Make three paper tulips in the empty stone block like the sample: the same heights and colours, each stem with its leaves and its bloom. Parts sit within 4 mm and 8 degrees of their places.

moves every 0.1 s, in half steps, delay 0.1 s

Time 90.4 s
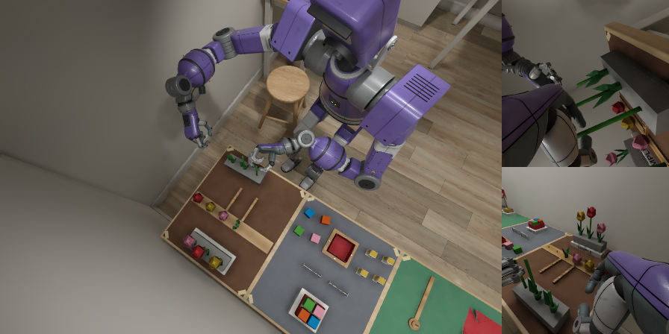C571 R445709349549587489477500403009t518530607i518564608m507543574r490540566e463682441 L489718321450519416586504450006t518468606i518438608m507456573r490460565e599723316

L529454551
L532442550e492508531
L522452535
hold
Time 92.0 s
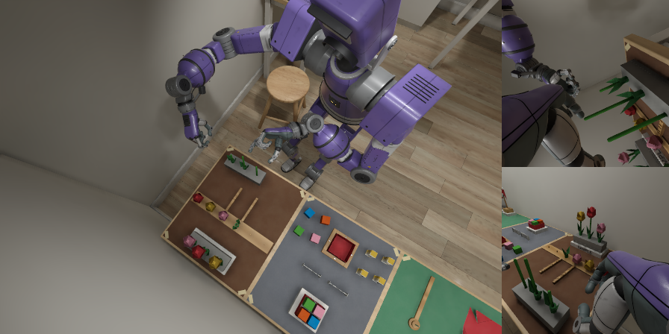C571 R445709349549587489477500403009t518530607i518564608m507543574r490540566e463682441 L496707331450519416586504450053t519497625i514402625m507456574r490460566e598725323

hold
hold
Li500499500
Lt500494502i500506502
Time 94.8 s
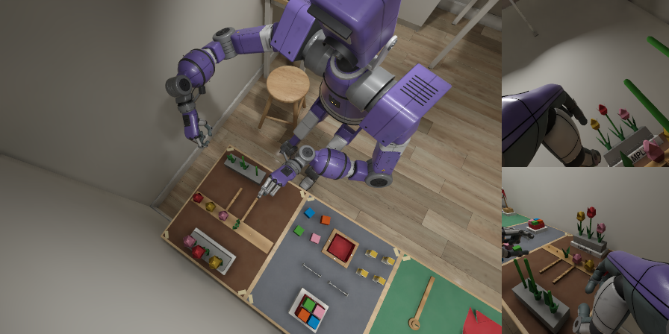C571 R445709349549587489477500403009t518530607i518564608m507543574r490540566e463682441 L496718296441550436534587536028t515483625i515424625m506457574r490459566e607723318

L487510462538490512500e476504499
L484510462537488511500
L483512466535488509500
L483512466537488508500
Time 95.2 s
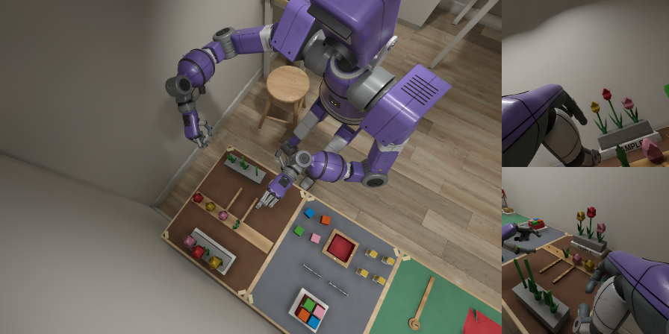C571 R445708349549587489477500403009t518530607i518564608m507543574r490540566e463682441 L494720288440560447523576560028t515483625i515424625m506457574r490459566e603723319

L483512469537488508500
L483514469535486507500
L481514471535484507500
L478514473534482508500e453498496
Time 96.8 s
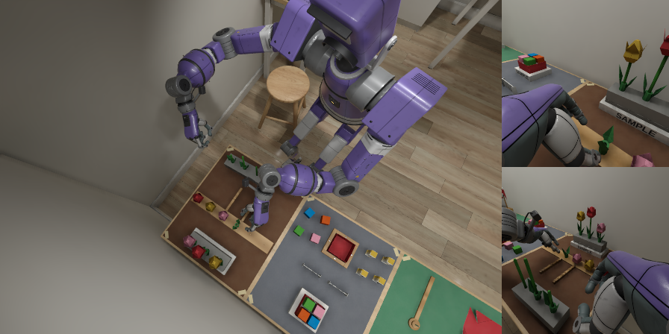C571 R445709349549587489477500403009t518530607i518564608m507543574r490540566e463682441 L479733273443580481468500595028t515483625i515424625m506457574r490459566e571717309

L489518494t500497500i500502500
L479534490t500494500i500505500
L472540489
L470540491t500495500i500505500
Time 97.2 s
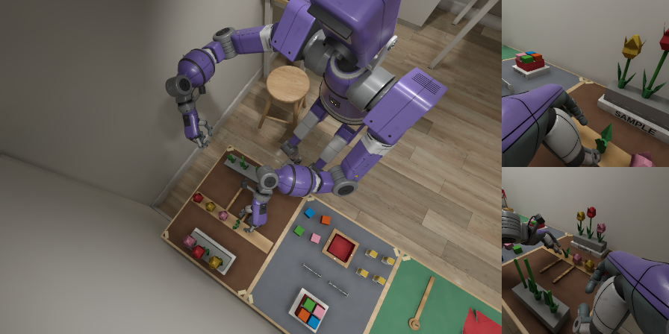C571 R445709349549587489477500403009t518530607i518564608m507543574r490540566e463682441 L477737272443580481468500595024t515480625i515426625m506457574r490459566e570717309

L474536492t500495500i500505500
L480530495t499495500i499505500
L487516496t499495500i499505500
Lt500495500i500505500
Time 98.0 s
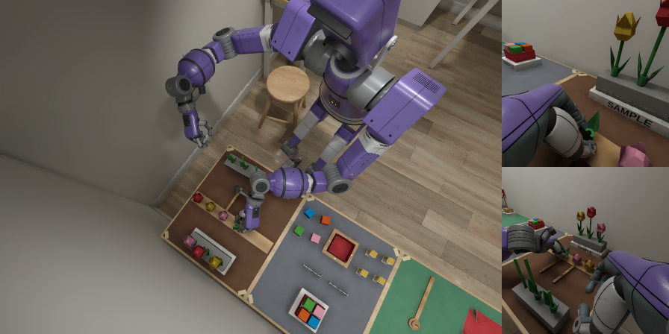C571 R445708349549587489477500403009t518530607i518564608m507543574r490540566e463682441 L471745270443580481468500595006t515469625i515438626m506457574r490459566e565716311

Lt500498499i500502499
Lt500493498i500506498m500500499r500500499
L500498500t501488496i501509496m500500497r500500497
L500482500500504500500t501487496i502511496
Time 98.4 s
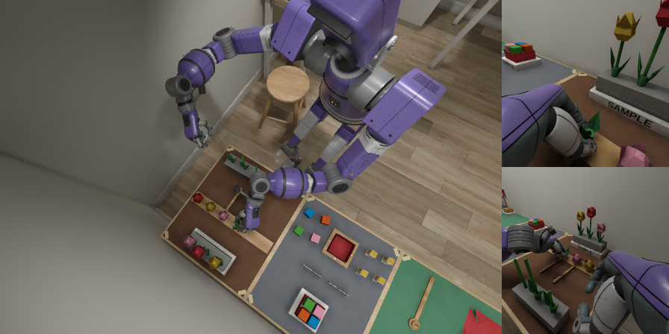C571 R445709349549587489477500403009t518530607i518564608m507543574r490540566e463682441 L471745270443580481468500595004t515468625i516440626m506456574r490459566e565716311

L501462501500510500500m500500497r500500497e508494480
L503450506500522497500i502512496m500500497r500500497e518490467
L506446514501532493500m500500497e526486456
L512446525501538493500m500500497r500500497e532486456
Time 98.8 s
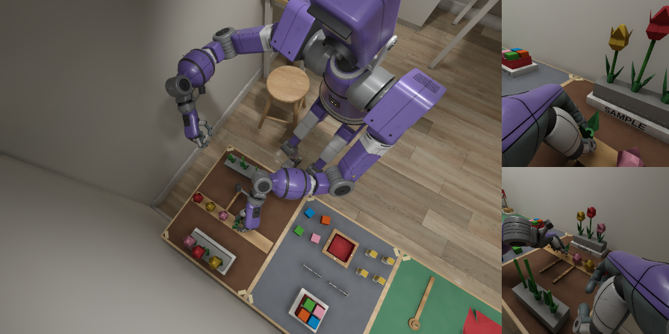C571 R445708349549587489477500403009t518530607i518564608m507543574r490540566e463682441 L472738271442580485476501597003t515466624i516441625m506456571r490459562e567715307

L513446532503538494500
L516446538503538494500m500500497r500499497
L516448541504538496500
L516450546504540496500
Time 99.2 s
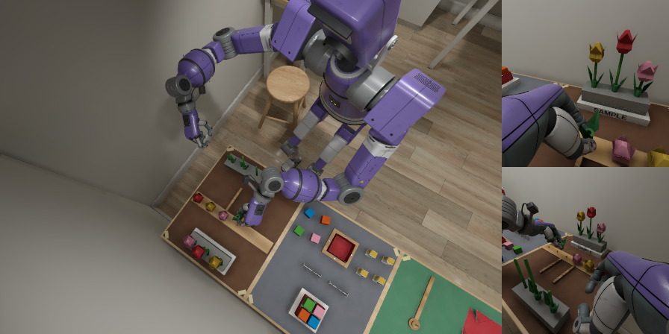C571 R445709349549587489477500403009t518530607i518564608m507543574r490540566e463682441 L474727278444583501502500600003t515466624i516441625m506456568r490459559e573713299

L518454548504538496500m500500497r500499498
L519454552504540496500e517484471
L519456552506538497500e515484473
L519458555504538499500m500499498e512484476
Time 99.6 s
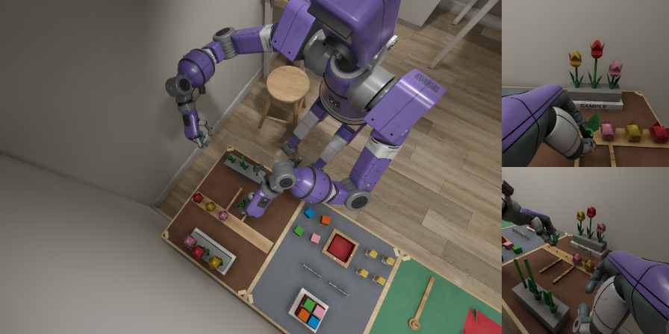C571 R445709349549587489477500403009t518530607i518564608m507543574r490540566e463682441 L478717288450584518530497595003t515466624i516441625m506456564r490458557e577710294

L519460555506538500500
L519464555506538500500
L519466555504540501500
L519470555504540501500
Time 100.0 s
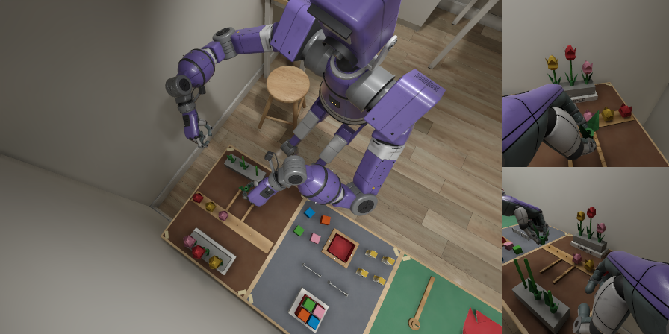C571 R445709349549587489477500403009t518530607i518564608m507543574r490540566e463682441 L483709301457584534554494584003t515466624i516441625m506455562r490457556e580707290

L518474554503538503500
L519480552504538504500
L519486546503538506500
L516494541502538507500
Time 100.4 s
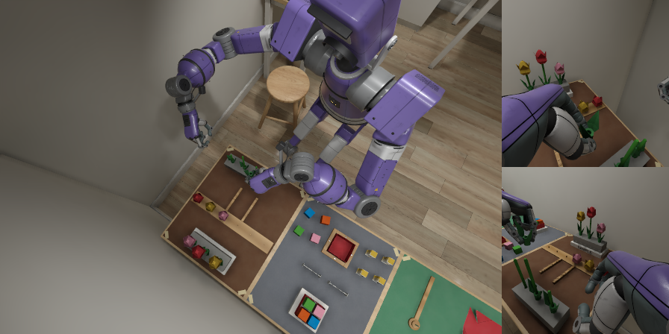C571 R445709349549587489477500403009t518530607i518564608m507543574r490540566e463682441 L487703312467582547576494565003t515466624i516441625m506455562r490457556e581706288

L513504535500538508500
L510518524500534508500
L506528514500526508500
L503522506500516506500
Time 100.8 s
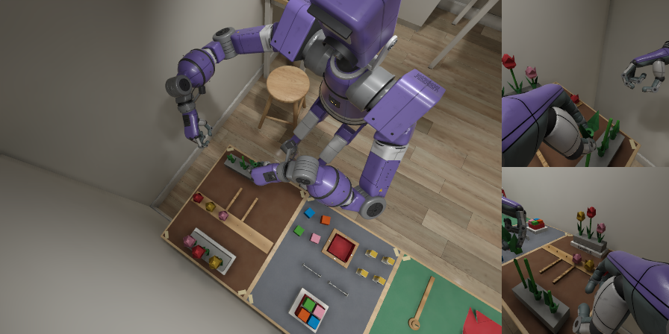C571 R445709349549587489477500403009t518530607i518564608m507543574r490540566e463682441 L490704320476581554590498543003t515466624i516441625m506455562r490457556e586706287

hold
L500502500
hold
L500502500
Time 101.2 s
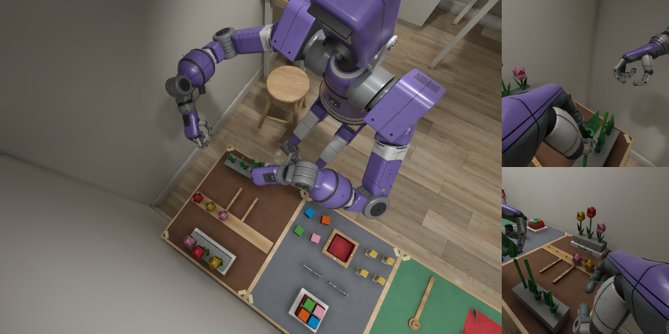C571 R445709349549587489477500403009t518530607i518564608m507543574r490540566e463682441 L491706321478580556593500536003t515466624i516441625m506455562r490457556e588706287

L500508500501500499500
L500518500501502499500
L500528500501502499500
L500538500
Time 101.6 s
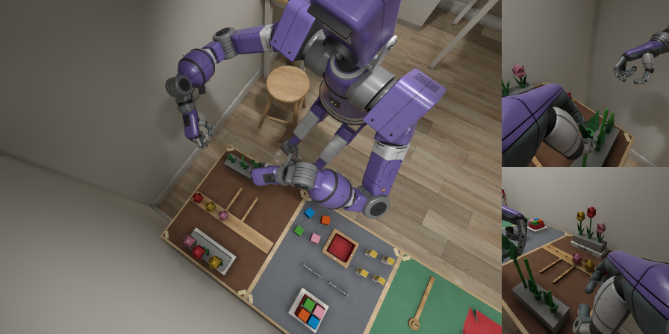C571 R445709349549587489477500403009t518530607i518564608m507543574r490540566e463682441 L491708321479580556593500536003t515466624i516441625m506455562r490457556e589707288

L499556501
L499574501
L501582501
L501582501
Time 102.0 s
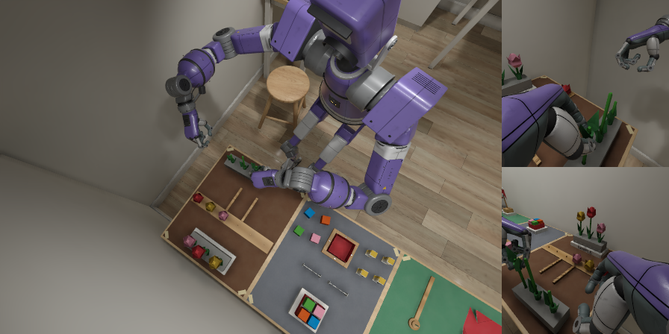C571 R445709349549587489477500403009t518530607i518564608m507543574r490540566e463682441 L491720321479580557593499536003t515466624i516441625m506455562r490457556e593710291

L501574501
L500556500
L500532500
L500512500
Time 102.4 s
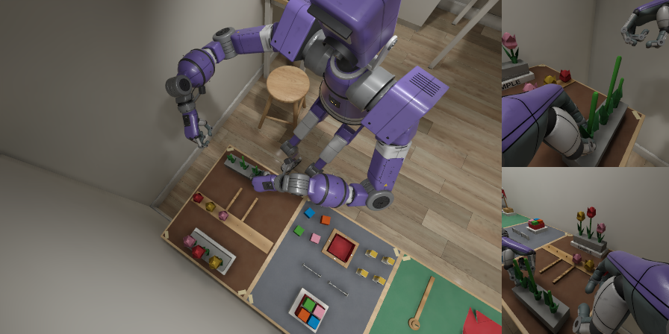C571 R445709349549587489477500403009t518530607i518564608m507543574r490540566e463682441 L491735321479580557593499536003t515466624i516441625m506455562r490457556e597713296

hold
hold
L500500500t501494498i501506498
Lt500499500i500501500
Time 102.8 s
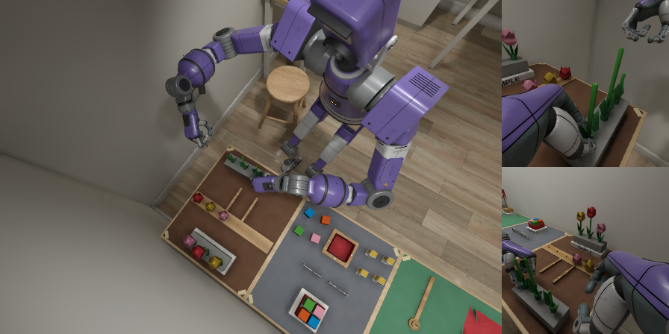C571 R445709349549587489477500403009t518530607i518564608m507543574r490540566e463682441 L491736321479580557593499536003t515466624i516441625m506455562r490457556e598713296

Lt500501500i500499500
Lt500501500i500498500
Lt500502500i500498500
Lt500503500i499497500
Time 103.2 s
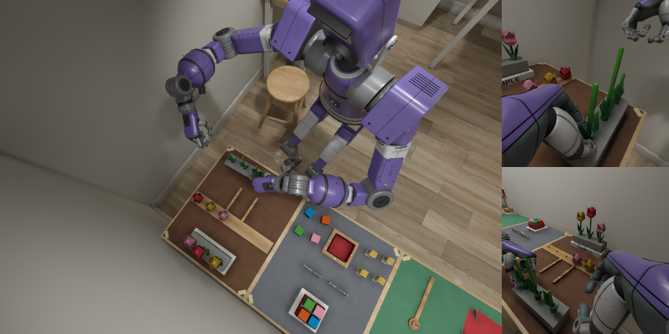C571 R445709349549587489477500403009t518530607i518564608m507543574r490540566e463682441 L491736321479580557593499536007t515468625i516439625m506455562r490457556e598713296

Lt500506500i499494500m500501504r500501504
Lr500502506
Li500496500m500501508r500502507
Lm500500505r500501505
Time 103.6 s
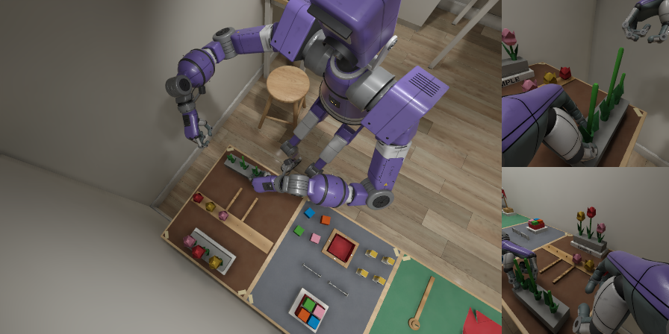C571 R445709349549587489477500403009t518530607i518564608m507543574r490540566e463682441 L491736321479580557593499536014t515474625i515433625m507456566r490459561e598713296

Ri499501501m499500501 Lr500500504
Rt500494507i499508509m499501510 Lm500500502
Rt501483516i500524517m498512533 Lm500500502
Rt499468517i504534515m498541548 Lm500500502
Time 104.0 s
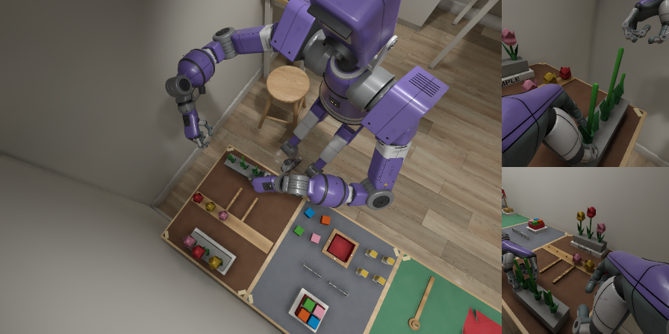C571 R445709349549587489477500403014t518527610i517569614m506543580r490540566e463682441 L491736321479580557593499536015t515474625i515432626m507456571r490459566e598713296

Rt498466509i504529506m500554539 Lm500500502
Ri506514500m502549519 Lm500500502
Rt498489499i504507498m502529503
Rt499495499 Lm500500502
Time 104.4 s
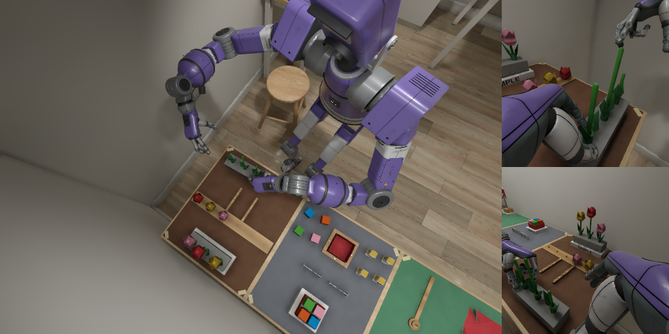C571 R445709349549587489477500403092t516492624i522600626m506598626r490540566e463682441 L491736321479580557593499536015t515475625i515432626m507457573r490459566e598713296

Rm500505499
hold
R500502497t500506501i500497501m500498500 L500498497t500502500i500498500
R501510479497504509500t500512501i500492501m500492500 L504480484
R501520456496508518500t500516501i500488501m500488500 L512456467
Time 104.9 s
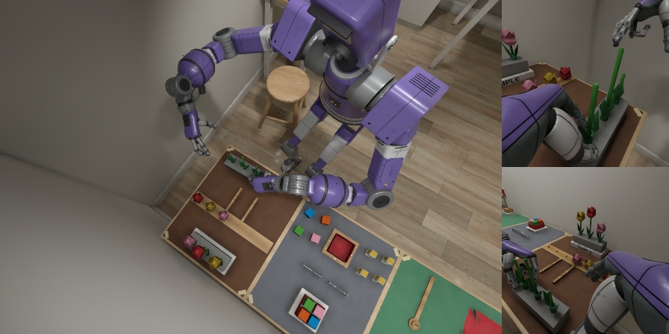C571 R445709349549587489477500403096t515489623i524605624m506606625r490540566e463682441 L491736321479580557593499536016t515475625i515432626m507457574r490459566e598713296

R499526432495512526500t499513500i500488500m500488500 L522440449497496492500
R496526415495514528500t499506500i500489500m500488500 L532434439494490483500
R496526407495514528500t500506500i500490500m500489500 L540436430495488479500
R496528404495516526500t500509500i500498500m500497500 L548442424500492480500
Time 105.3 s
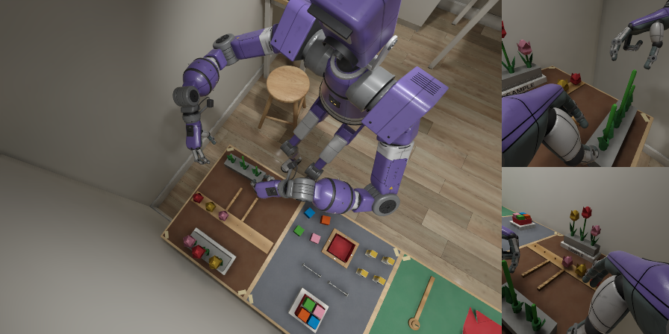C571 R444714336534593483471493405070t515506624i524590626m506591625r490540566e462686435 L495725312482582554592495539018t515476625i515430626m507456575r490459566e598708289

R494528402496516521500t500503500i500500499m500499500 L553446423500498489500
R493526404499516518500t500501500i500499500m500499500 L553450426494504500500
R493528401500518514500t500504500i500496500m500495500r500500499 L550454434489508511500
R492526403503518511500t500499500i500499500m501500500r500500501 L540464447485512519500
